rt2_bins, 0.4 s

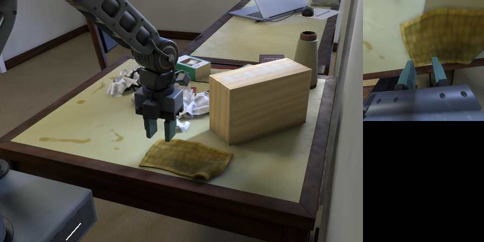R 223 414 804, -2 0 -100, 100 -1 -2, 36. Camera 578 -276 1256, -35 80 -48, 92 38 -4

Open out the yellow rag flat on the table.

0 103 137 94 130 130 129 158
